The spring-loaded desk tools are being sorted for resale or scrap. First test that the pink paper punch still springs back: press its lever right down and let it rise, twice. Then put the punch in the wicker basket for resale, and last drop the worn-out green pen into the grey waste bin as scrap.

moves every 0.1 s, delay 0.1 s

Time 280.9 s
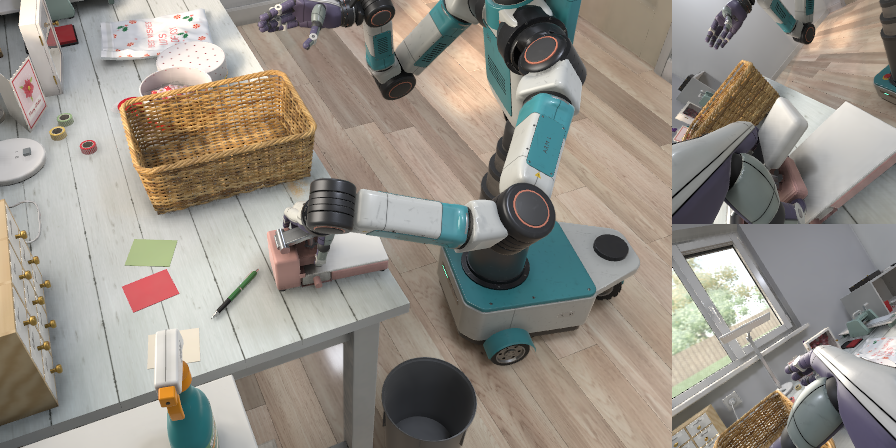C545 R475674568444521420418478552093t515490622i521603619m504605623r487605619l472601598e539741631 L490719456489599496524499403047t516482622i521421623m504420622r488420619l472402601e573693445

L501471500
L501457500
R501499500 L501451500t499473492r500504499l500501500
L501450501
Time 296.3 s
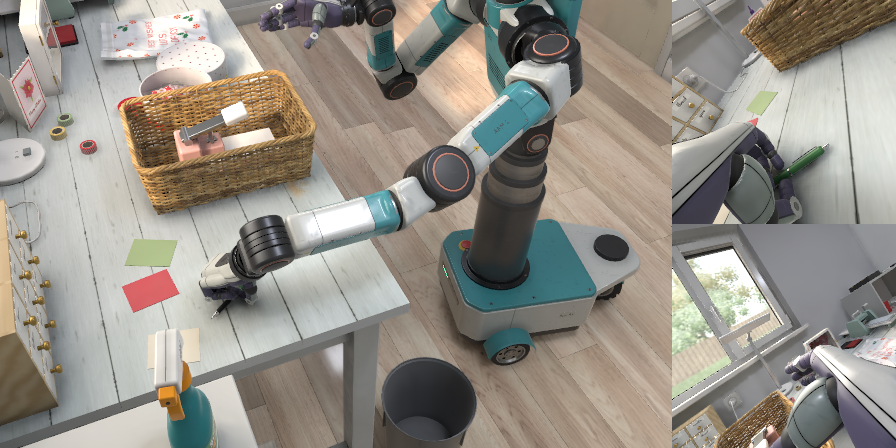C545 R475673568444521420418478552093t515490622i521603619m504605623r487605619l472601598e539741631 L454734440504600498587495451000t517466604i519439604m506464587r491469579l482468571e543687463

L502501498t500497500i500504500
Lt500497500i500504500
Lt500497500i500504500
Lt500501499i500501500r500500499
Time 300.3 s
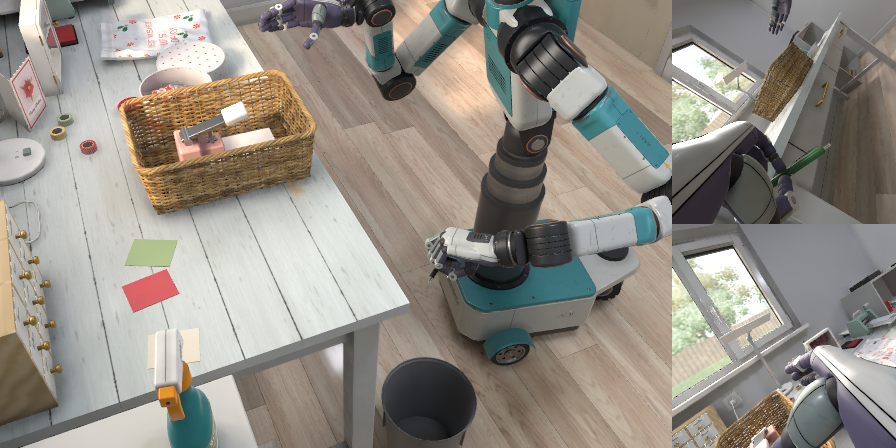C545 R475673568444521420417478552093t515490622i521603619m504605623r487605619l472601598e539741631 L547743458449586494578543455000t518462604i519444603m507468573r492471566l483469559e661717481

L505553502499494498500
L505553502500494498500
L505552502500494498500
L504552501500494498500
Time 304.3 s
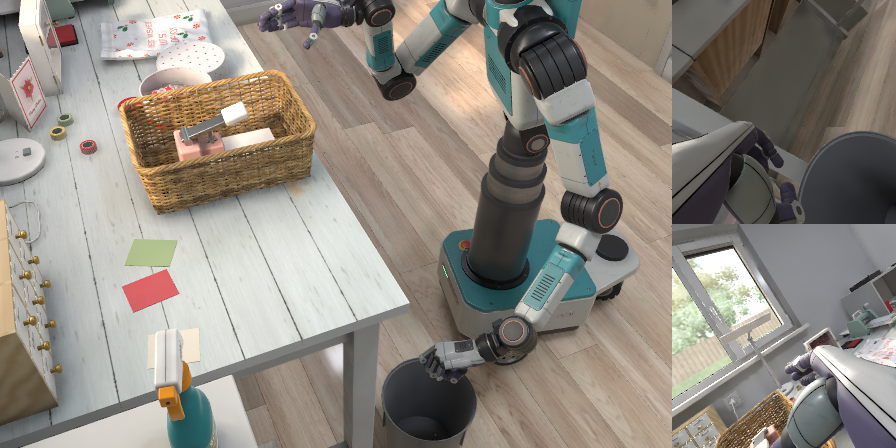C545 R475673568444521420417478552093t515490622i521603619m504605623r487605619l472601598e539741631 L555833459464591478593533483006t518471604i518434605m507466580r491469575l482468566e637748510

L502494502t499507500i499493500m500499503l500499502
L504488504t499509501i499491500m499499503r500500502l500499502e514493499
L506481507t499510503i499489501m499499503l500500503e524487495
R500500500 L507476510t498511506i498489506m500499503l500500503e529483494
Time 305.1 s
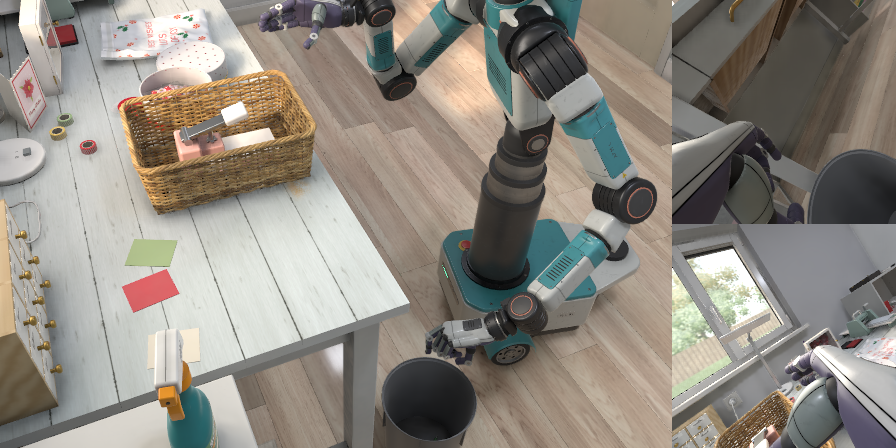C545 R475673568444521420418478552093t515490622i521603619m504605623r487605619l472601598e539741631 L559819465464591478593533483035t515489612i515415614m506464587r491469578l482468570e653739508

L502496502
L501499500
hold
hold
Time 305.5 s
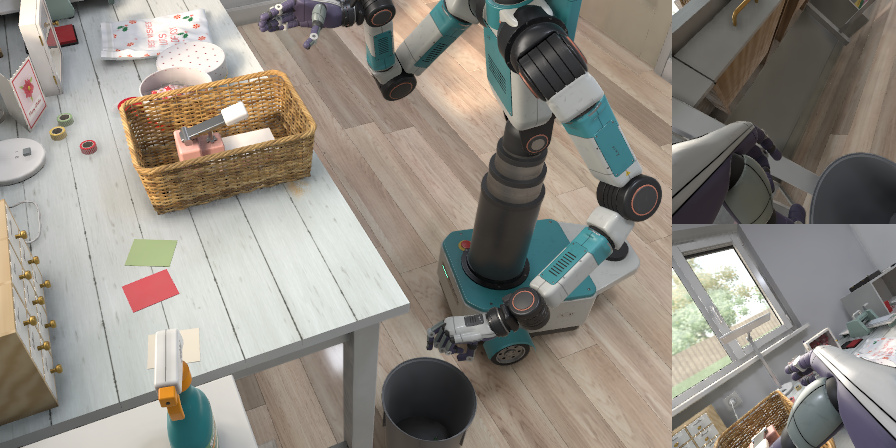C545 R475673568444521420418478552093t515490622i521603619m504605623r487605619l472601598e539741631 L559818465464591478593533483035t516490613i515415614m506463587r491469578l482468570e654738509

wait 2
L500500500
Re498499503
L500500500
hold
R500499500
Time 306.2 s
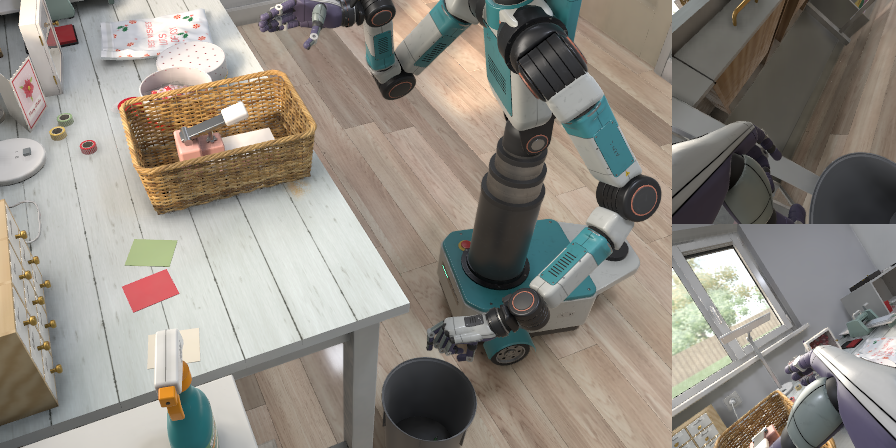C545 R475673568444521420417478552093t515490622i521603619m504605623r487605619l472601598e539741631 L559818465464591478593533483035t516490613i515415614m506463587r491469578l482468570e653738509

hold
hold
hold
hold
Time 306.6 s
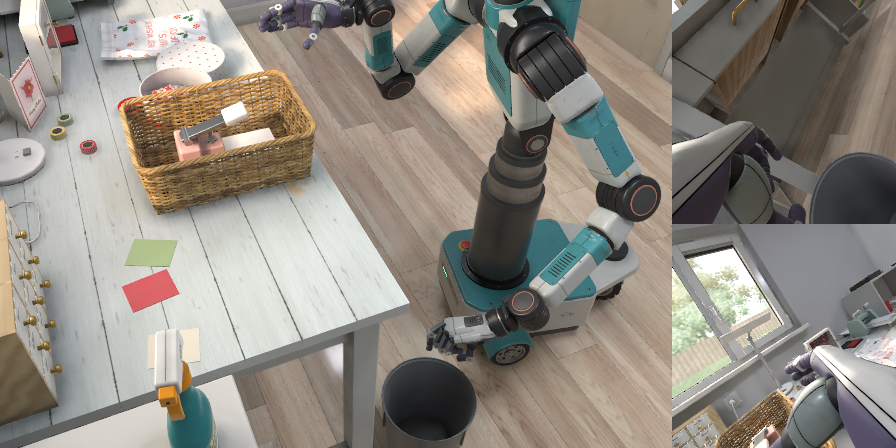C545 R475673568444521420418478552093t515490622i521603619m504605623r487605619l472601598e539741631 L559818465464591478593533483035t516490613i515415614m506463587r491469578l482468570e653738509

hold
hold
R500500499
hold
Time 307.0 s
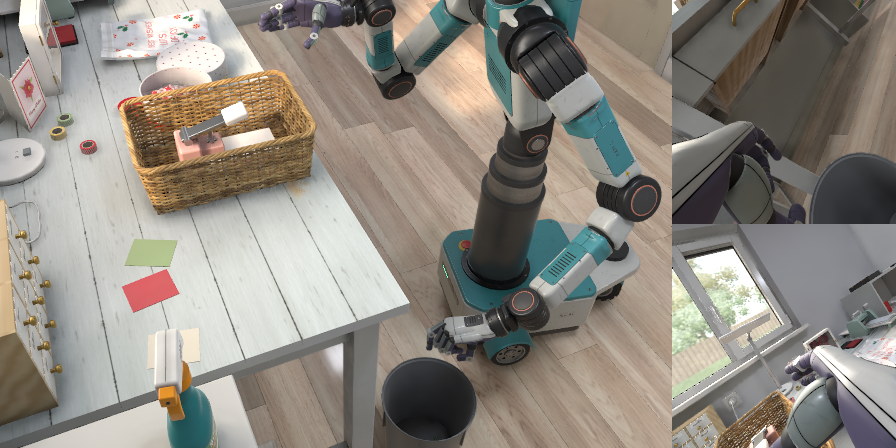C545 R475673568444521420418478552093t515490622i521603619m504605623r487605619l472601598e539741631 L559818465464591478593533483035t516490613i515415614m506463587r491469578l482468570e653738509

hold
hold
hold
hold
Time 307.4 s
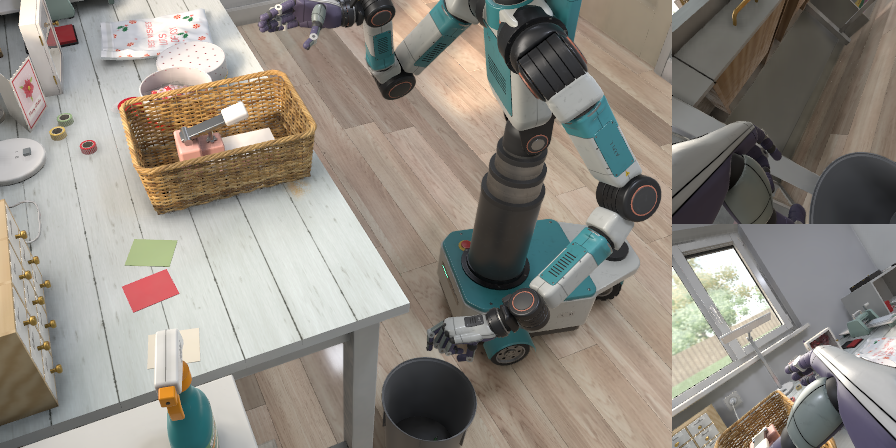C545 R475673568444521420417478552093t515490622i521603619m504605623r487605619l472601598e539741631 L559818465464591478593533483035t516490613i515415614m506463587r491469578l482468570e653738509

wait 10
R501499501
hold
hold
hold
R500500501
hold
hold
L501500500
done
